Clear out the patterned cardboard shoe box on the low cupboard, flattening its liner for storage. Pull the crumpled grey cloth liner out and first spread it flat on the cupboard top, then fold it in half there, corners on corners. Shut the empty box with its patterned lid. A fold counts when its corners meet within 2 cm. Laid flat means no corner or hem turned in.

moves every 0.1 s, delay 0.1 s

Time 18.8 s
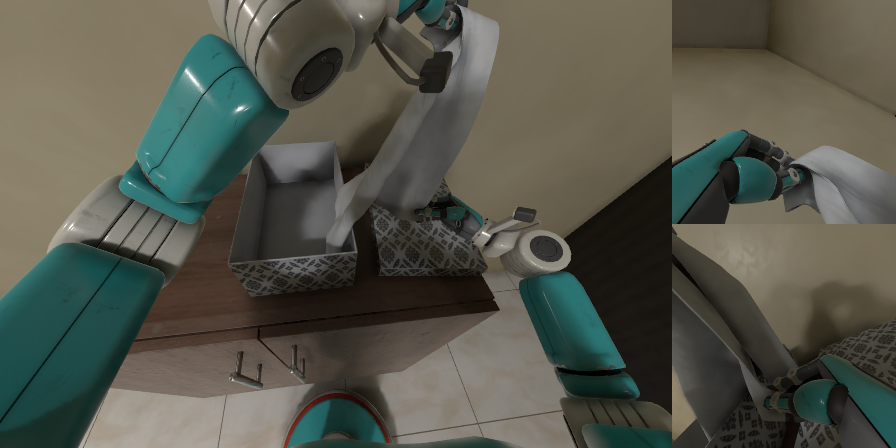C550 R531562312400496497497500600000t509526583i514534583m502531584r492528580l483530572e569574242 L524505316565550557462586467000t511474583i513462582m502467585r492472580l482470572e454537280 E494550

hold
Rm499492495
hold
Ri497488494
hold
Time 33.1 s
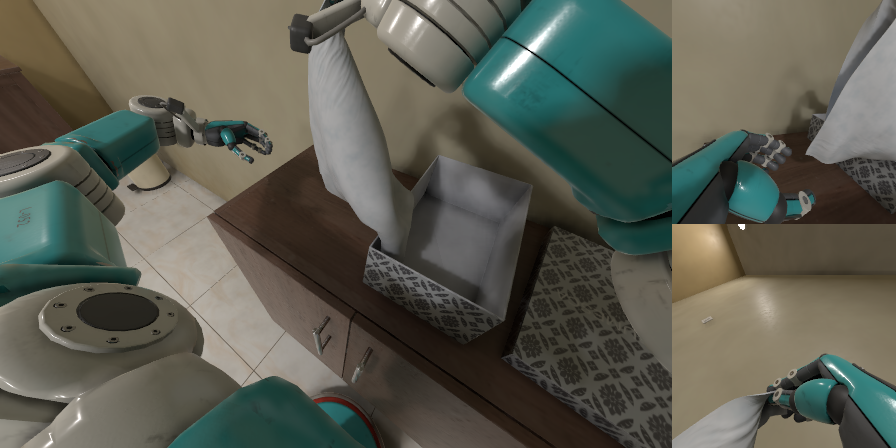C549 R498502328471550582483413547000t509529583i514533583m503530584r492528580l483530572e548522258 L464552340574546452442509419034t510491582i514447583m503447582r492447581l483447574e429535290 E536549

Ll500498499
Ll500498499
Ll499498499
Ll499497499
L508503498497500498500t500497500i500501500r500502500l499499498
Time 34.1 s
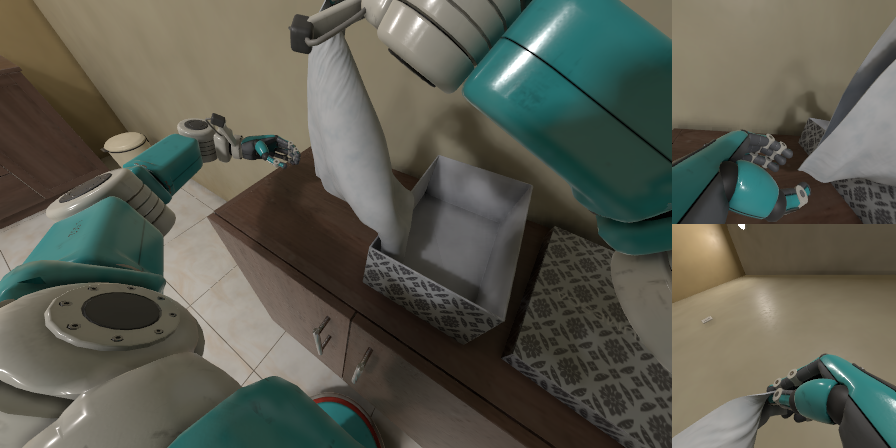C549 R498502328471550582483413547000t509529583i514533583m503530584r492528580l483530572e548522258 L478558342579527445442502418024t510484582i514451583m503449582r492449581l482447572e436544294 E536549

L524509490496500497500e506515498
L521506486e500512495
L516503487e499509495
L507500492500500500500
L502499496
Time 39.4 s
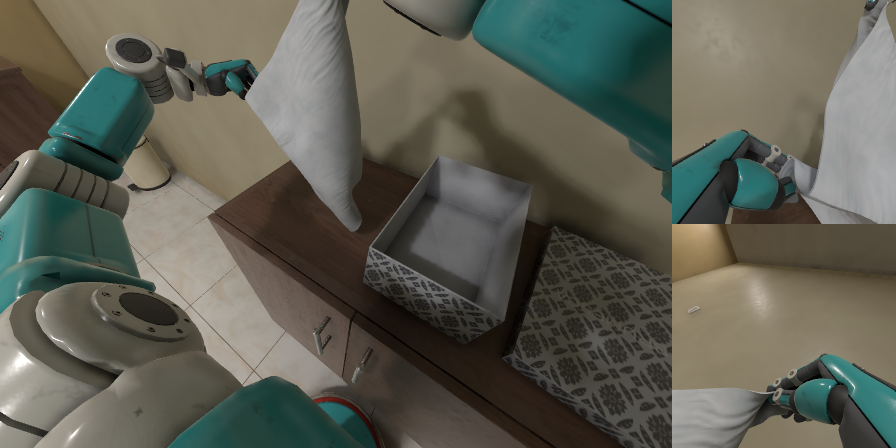C549 R499495328480549585488413548000t509529583i514533583m503530584r492528580l483530572e547512256 L471531347578560484453541422000t512477582i515468582m503471583r492472581l482470572e429536290 E536549

R505497497501502501500e500496498 L486473508516490505500
R505497496501502500500e501496498 L486473508516490505500
R506498497501503500500e501496498 L486474508516490505500
R506498498501503500500e500496498 L487474509516489505500
R508500500501503500500e501498498 L491477511516489505500
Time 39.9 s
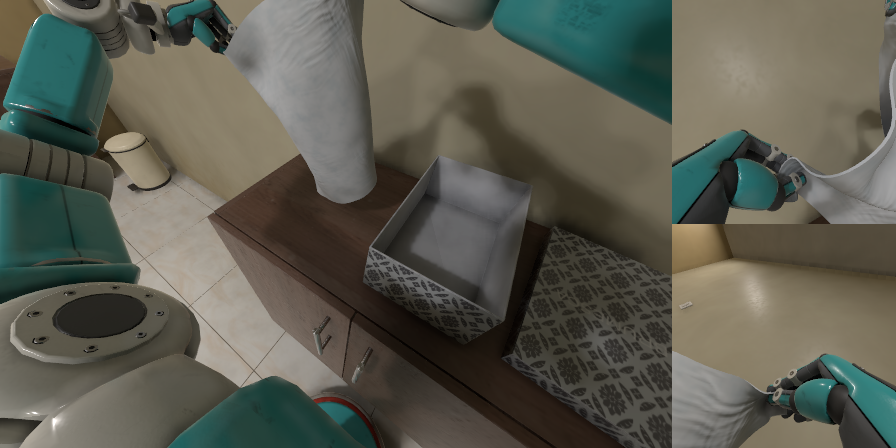C549 R501494328482548586490412547000t509529583i514533583m503530584r492528580l483530572e548510255 L464518353573567514461558429000t512477582i515468582m503471583r492472581l482470572e429531291 E536549

R512504502501503500500e502497498 L495480513516489505500
R516508506501505500500e502499499 L501484516516488505500
R520512510501506500500e502503500 L507489520515487504500
R525516515501506500500e502510504 L513495524514487503500
R528520518501507500500e501515506 L518499526513487503500
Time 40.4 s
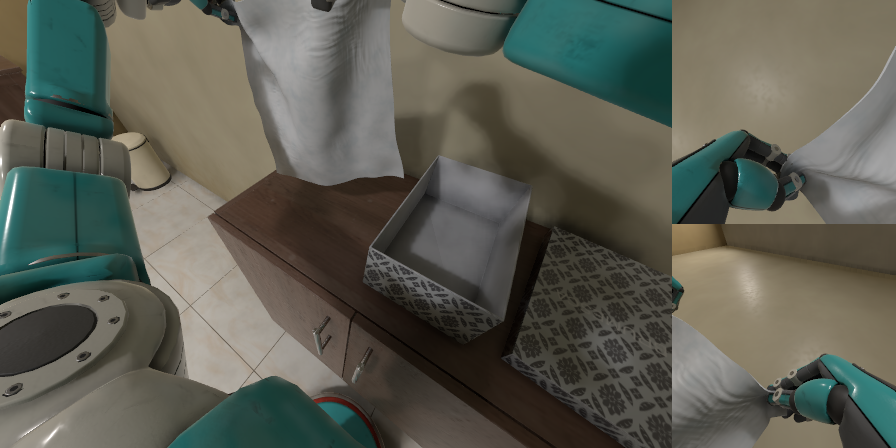C549 R509497331490546588495411546000t509529583i514533583m503530583r492528580l483530572e550509253 L461508364559564550469575441000t512477582i515468582m503471583r492472581l482470572e434531295 E536549

R528521519501507500500 L521502525512488503500
R527520518501507500500 L522505524511489502500
R526518517501506500500 L522507523509490501500
R525517516502505500500 L523509521507492501500
R524515515502504500500 L523510519505493501500
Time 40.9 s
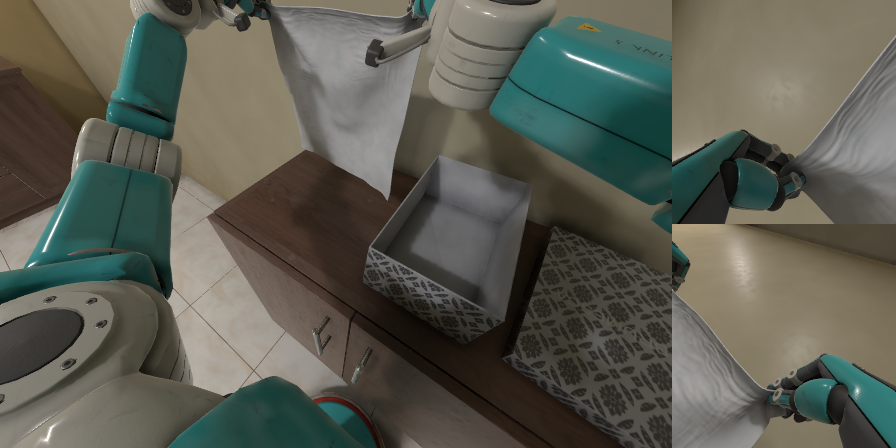C549 R523507342500545589500411545000t509530583i515534583m503530583r492528580l483530572e550517256 L471509379544553573477585452000t512477582i515468583m503470583r492472581l482470572e444534301 E536549

R523513514502504500500 L522511517504495500500
R523512513502504500500 L521511516504495500500
R521512512501504500500 L520511515504496500500
R514508506 L514507508
L505502499501499500500
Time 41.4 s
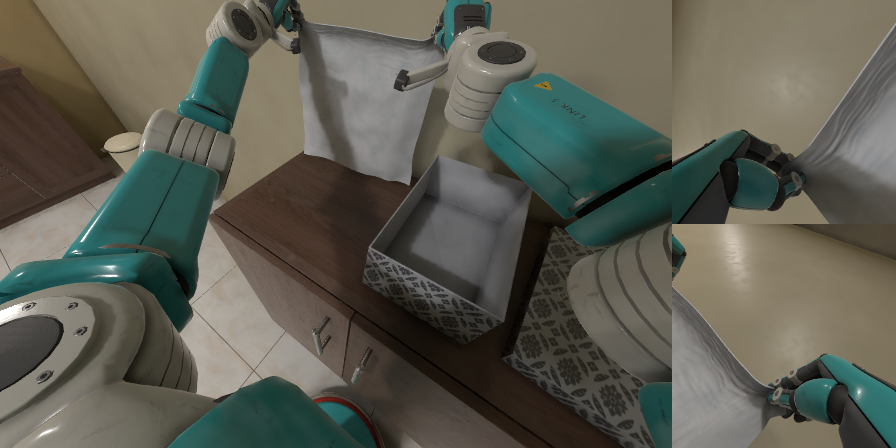C549 R535515351506542590503409542000t510530583i515535584m503529583r492528580l483530572e544525260 L482515390536547581481588457000t512477582i515468583m503470583r492472581l482470572e459533305 E536549

L500499494
L499499494
hold
hold
hold
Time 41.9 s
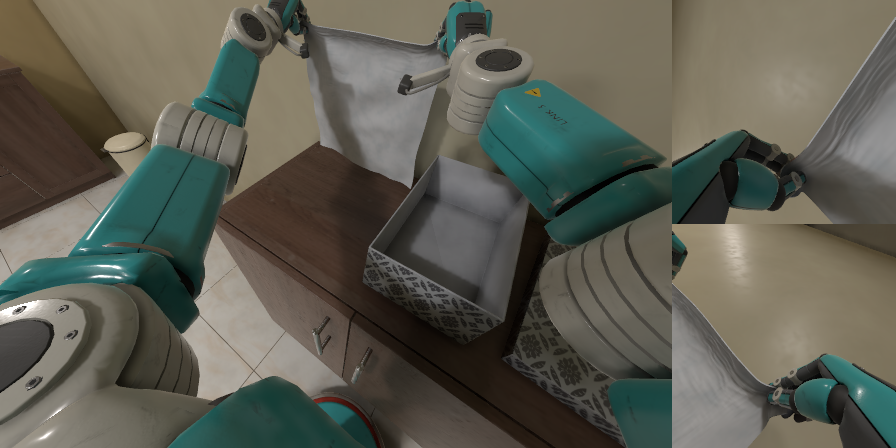C549 R536516353507543590503409542000t510530583i515535584m503529583r492528580l483530572e542525260 L484516392535547581481589457000t512477582i515468583m503470583r492472581l482470572e461532306 E536549

hold
hold
hold
hold
hold
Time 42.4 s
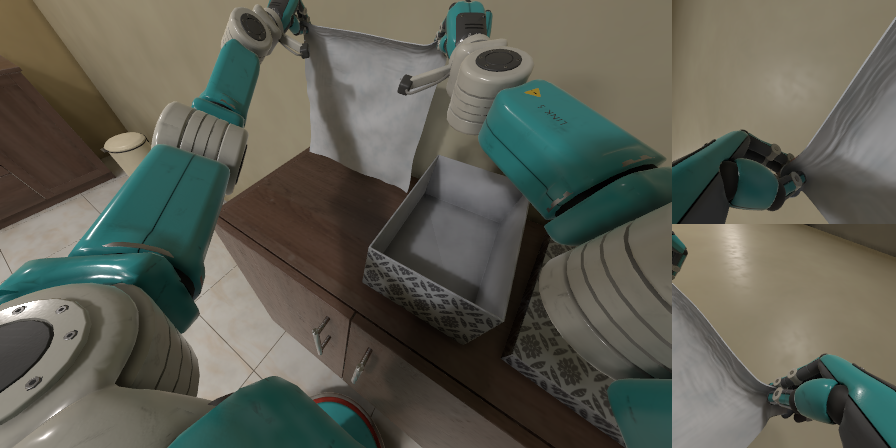C549 R536516353507543590503410542000t510530583i515535584m503529583r492528580l483530572e542525260 L484516392535547581481588457000t512477582i515468583m503470583r492472581l482470572e461532306 E536549

hold
hold
hold
hold
hold
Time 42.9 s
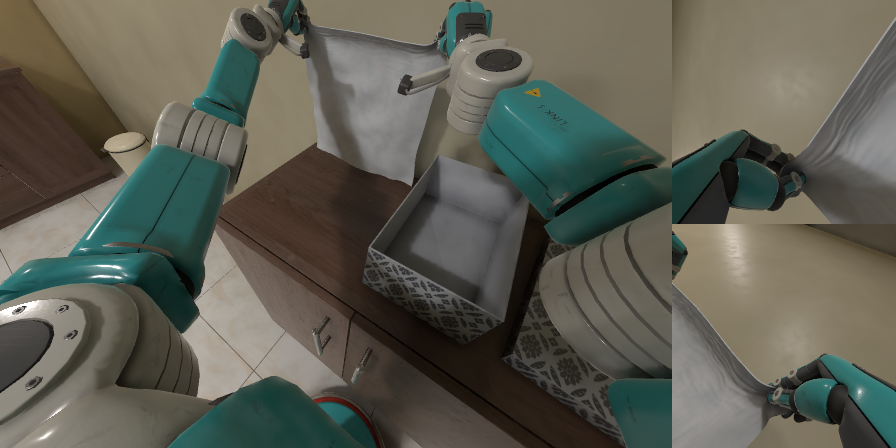C549 R536516353507543590503410542000t510530583i515535584m503529583r492528580l483530572e542525260 L484516392535547581481588457000t512477582i515468583m503470583r492472581l482470572e461532306 E536549

hold
hold
hold
hold
hold
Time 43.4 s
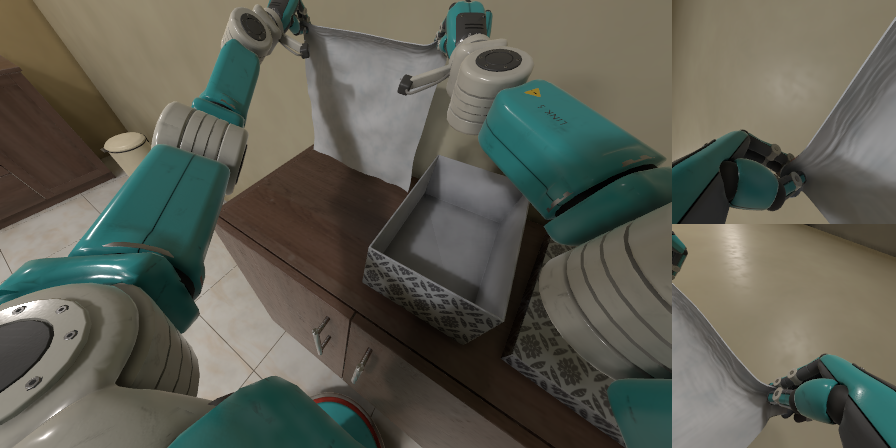C549 R536516353507543590503410542000t510530583i515535584m503529583r492528580l483530572e542525260 L484516392535547581481588457000t512477582i515468583m503470583r492472581l482470572e461532306 E536549

hold
hold
hold
hold
hold
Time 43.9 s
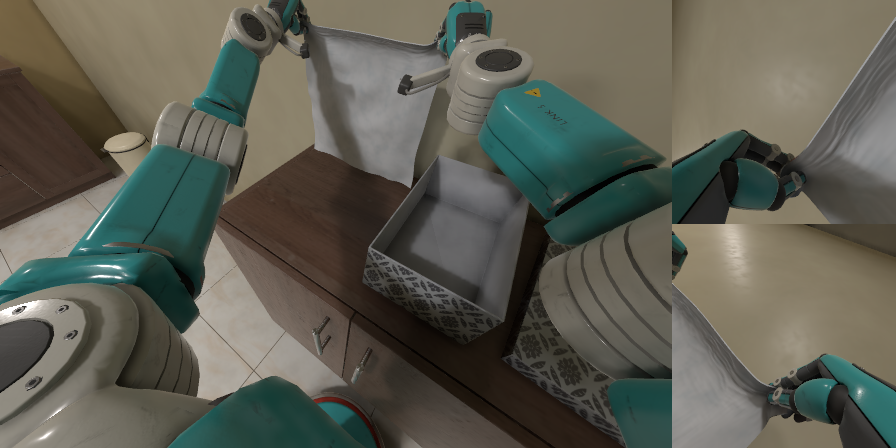C549 R536516353507543590503410542000t510530583i515535584m503529583r492528580l483530572e542525260 L484516392535547581481588457000t512477582i515468583m503470583r492472581l482470572e461532306 E536549

hold
hold
hold
hold
hold
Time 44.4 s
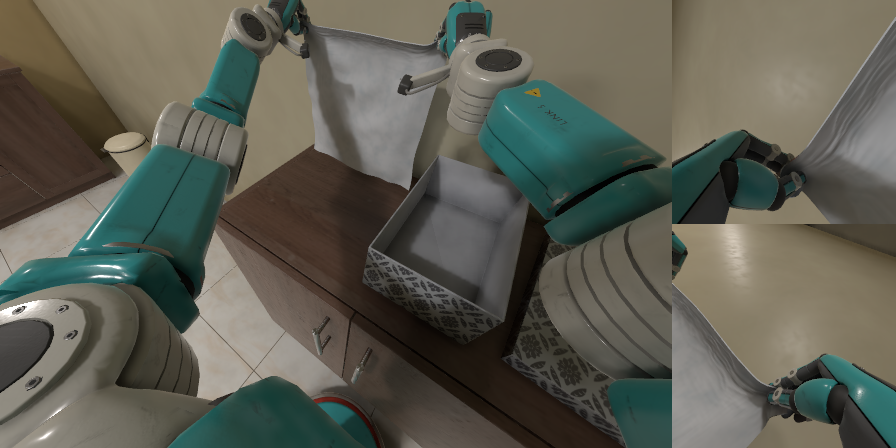C549 R536516353507543590503410542000t510530583i515535584m503529583r492528580l483530572e542525260 L484516392535547581481588457000t512477582i515468583m503470583r492472581l482470572e461532306 E536549

hold
hold
hold
hold
hold
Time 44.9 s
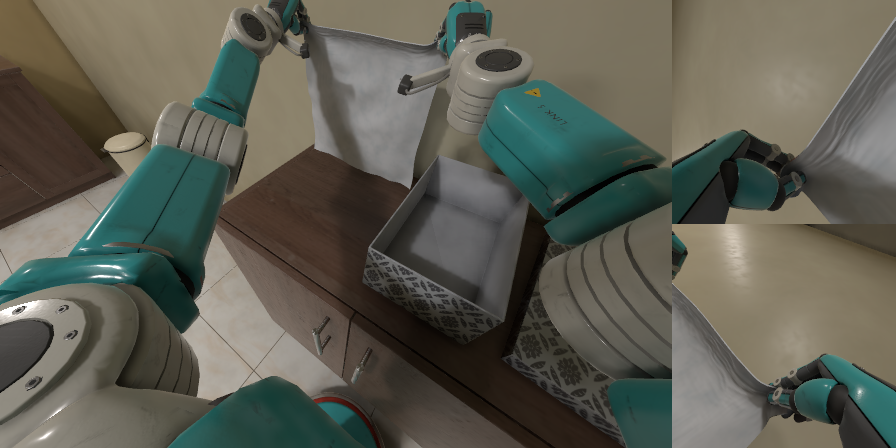C549 R536516353507543590503410542000t510530583i515535584m503529583r492528580l483530572e542525260 L484516392535547581481588457000t512477582i515468583m503470583r492472581l482470572e461532306 E536549

hold
hold
hold
hold
hold
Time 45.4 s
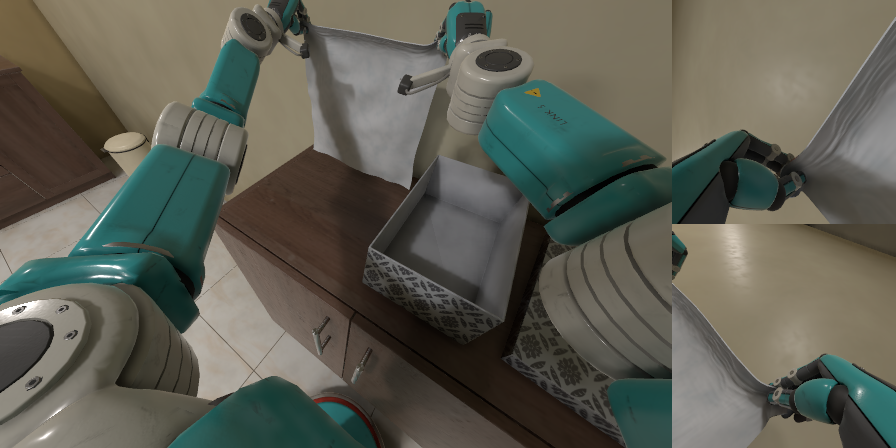C549 R536516353507543590503410542000t510530583i515535584m503529583r492528580l483530572e542525260 L484516392535547581481588457000t512477582i515468583m503470583r492472581l482470572e461532306 E536549

hold
hold
R497508491499501500500 L496510490499502500500
R494518487498502501500 L493520486497503501500
R491523483496502501500e518510495 L490525482496504501500
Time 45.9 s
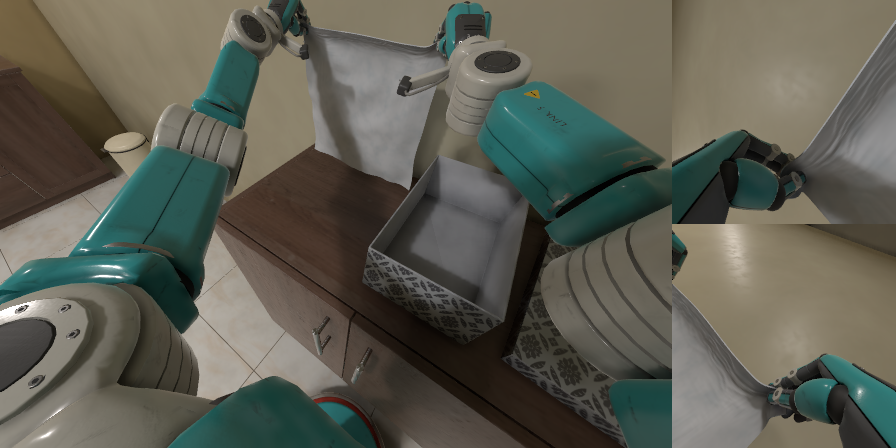C549 R536517352508543590504410543000t510530583i515535584m503529583r492528580l483530572e543526260 L483517391536547581481588457000t512477582i515468583m503470583r492472581l482470572e460534306 E536549

R490523481495502501500e515507496 L489525480496504501500
R488523478494503501500 L487524477496503502500
R485523476493503501500 L485523474495503503500
R483523473492504501500 L482522471494504503500
R482522472493504501500 L481521470494504503500
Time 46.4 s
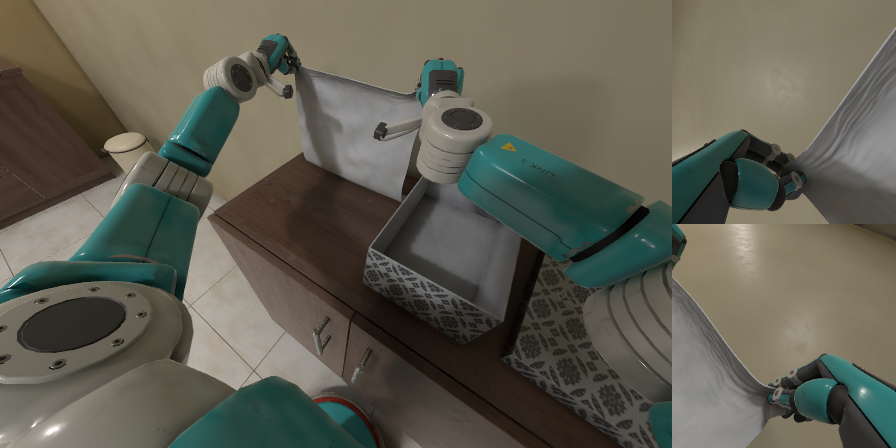C549 R530531344511551585507414551000t510530583i515535584m503529583r492528580l483530572e552531257 L477531383539554575476584452000t512477582i515468583m503470583r492472581l482470572e445544299 E536549

R485518476494504501500e502505499 L485518474494503503500e469490481
R488514481495503501500e500503500 L489514478495503503500e476485484
R490512484496502501500e499504500 L490512481496503502500
R490512484496502501500e499504500 L491512482496503502500
R490513483496502501500 L491513481496503502500
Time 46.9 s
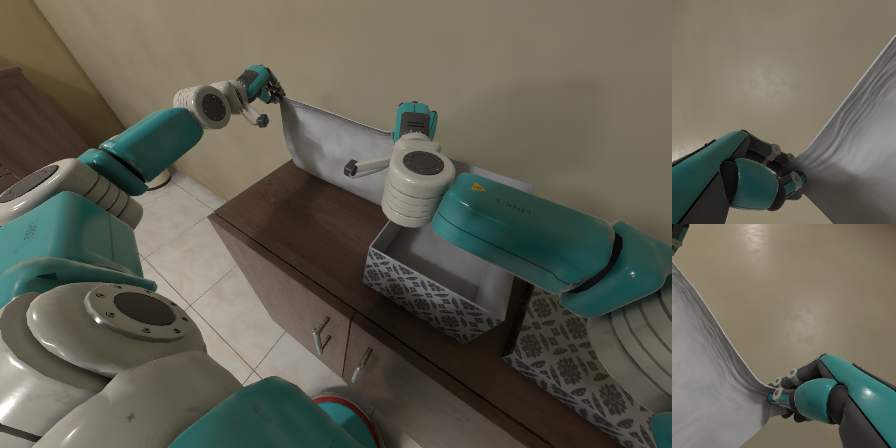C549 R522540333515560579512420559000t510530583i515535584m503529583r492528580l483530572e554534257 L470540372540562568469579446000t512477582i515468583m503471583r492472581l482470572e429539290 E536549

R489514483496502502500 L490514479496504502500
R489514483496502502500 L489514478495504502500
R487518480495502502500 L487517476495504502500
R484523475494503503500 L484522472494505502500
R481527473494503504500e489524500 L482526470493507503500
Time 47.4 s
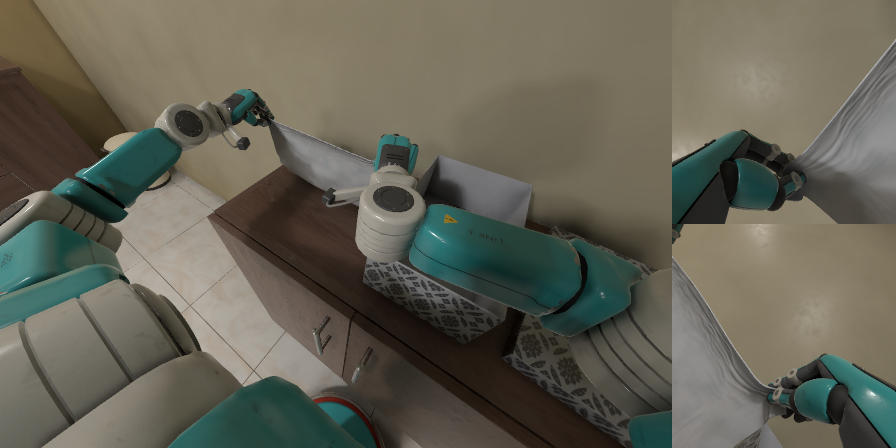C549 R516548325516566573517425564000t510530583i515535584m503529583r492528580l483530572e553538257 L464548363541568561464573442000t512477582i515468583m503471583r492472581l482470572e425546283 E536549

R481529473493504504500e487529498 L482528470492507503500
R482530474492504504500e484532496 L483529471491507503500
R483531475492505504500e482534494 L484530473491507503500
R484531476493505504500e480535490 L485530475492507504500
R485531478493505504500e480534487 L486529477492507504500
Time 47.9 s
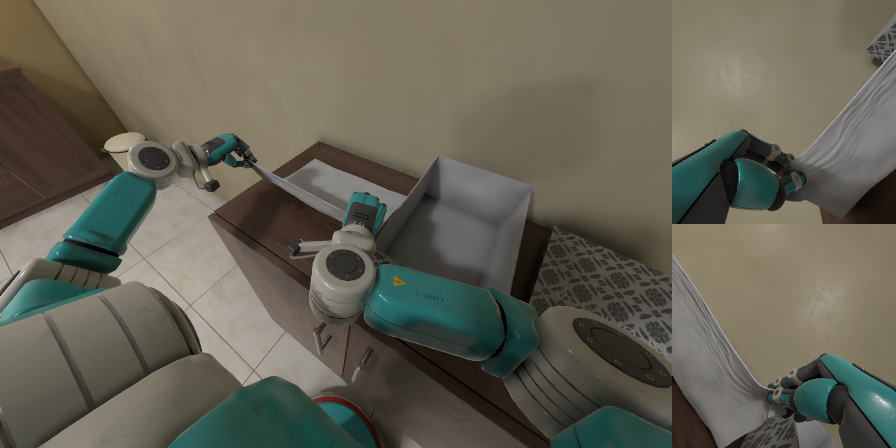C549 R507564312516576563527436572000t510530582i515535584m503529583r492528580l483530572e546553255 L454564349544578545454563437000t512477582i515468583m503471583r492472581l482470572e424557271 E536549

R487530481492504504500e481531484 L487528480492506503500
R489529483493503504500e483529483 L488528482493505503500
R491526485494502505500e485524482 L491526485494504503500
R492523488494501504500e488520483 L493523487494503503500
R494520490495500503500e491513487 L494520489495502502500
